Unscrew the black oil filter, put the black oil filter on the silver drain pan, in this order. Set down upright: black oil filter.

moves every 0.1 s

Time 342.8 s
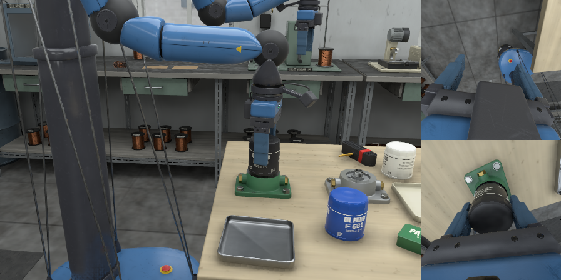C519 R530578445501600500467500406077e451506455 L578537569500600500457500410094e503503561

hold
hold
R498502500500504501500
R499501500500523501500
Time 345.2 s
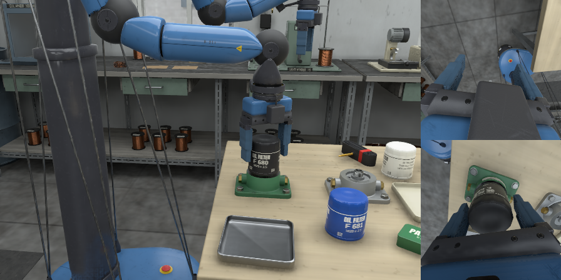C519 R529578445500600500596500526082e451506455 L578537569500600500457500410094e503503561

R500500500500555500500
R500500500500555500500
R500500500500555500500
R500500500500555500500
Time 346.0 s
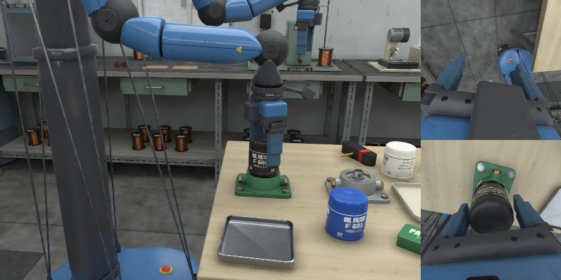C519 R529579445500600500519500402082e451506455 L578537569500600500457500410094e503503561

R500500500500507500500
R500499500500479500500
R500499500500456500500
R500500500500447500500
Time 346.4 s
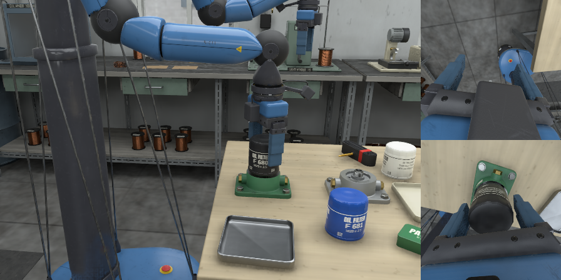C519 R529579445500600500542500409082e451506455 L578537569500600500457500410094e503503561

R500500500500446500500
R500500500500445499500
R500500500500445499500
R500500500500445500500
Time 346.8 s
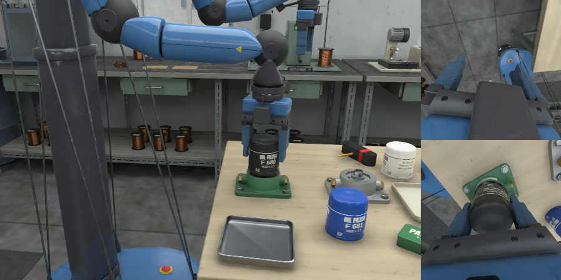C519 R529579445500600500595500470069e451506455 L578537569500600500457500410094e503503561

R500500499500445500500
R500500499500445500500
R500500499500445500500
R501500500500445500500
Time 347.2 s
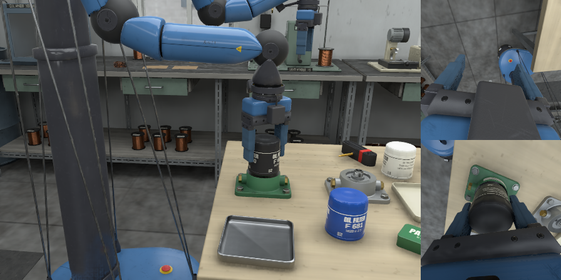C519 R529579445500600500586500551069e451506455 L578537570500600500457500410094e503503561

R501500500500445500500
R501500500501445500500
R501500500501444500500
R501500500501444500500
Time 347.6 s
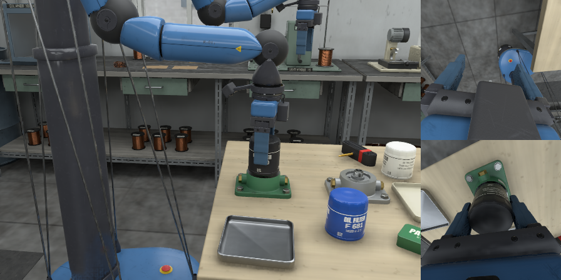C519 R529579445500600500520500598069e451506455 L578537569500600500457500410094e503503561

R501500500501445500500
R501500500501445500500
R501500501501445500500
R501500501501445500500
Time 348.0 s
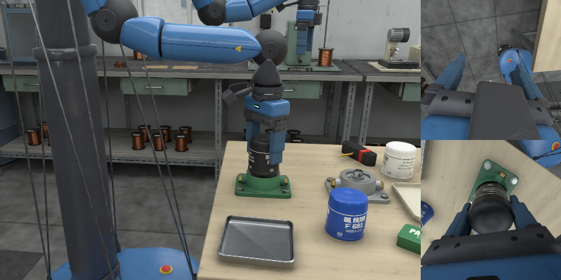C519 R529579445500600499441500580069e451506455 L578537569500600500457500410094e503503561

R501499501501445500500
R501499501501445500500
R500498501501445501500
R500497501500445501500
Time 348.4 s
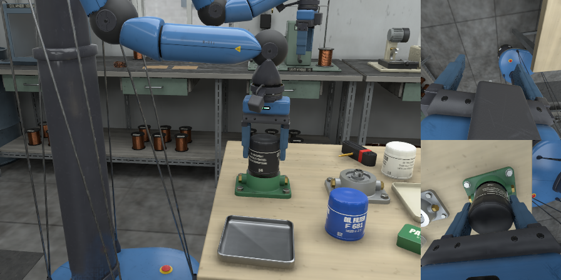C519 R529578445500600500400500510069e451506455 L578537569500600500457500410094e503504561

R500497501500445501500
R500496501500445501500
R500495501500445501500
R500495501500445500500
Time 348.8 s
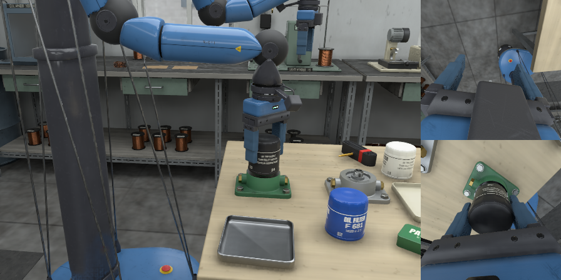C519 R529578445500600500426500433069e451506455 L579537569500600500457500410094e503504561

R500495501500449500500
R500495501500468500500
hold
R500495500500498500500
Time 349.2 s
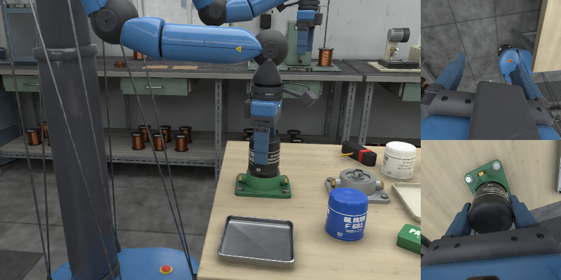C519 R529578445500600500466500406069e451506455 L579537569500600500457500410094e503503561

hold
hold
R500495500500500500514
R500495501500500500513
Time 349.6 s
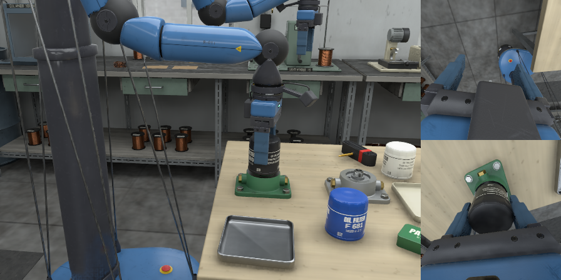C519 R529578445500600500467500406069e451506455 L579537569500600500457500410094e503503561

hold
R498497500
R497502500500504501500
R498502500500523501500
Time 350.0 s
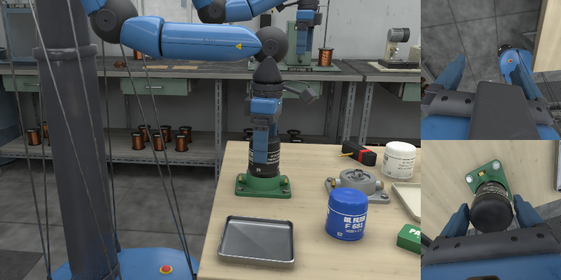C519 R529577445500600500460500408082e451506455 L578537570500600500457500410094e503503561

R499501500500544501500
R499501500500553500500
R499500500500555500500
R499500500500555500500
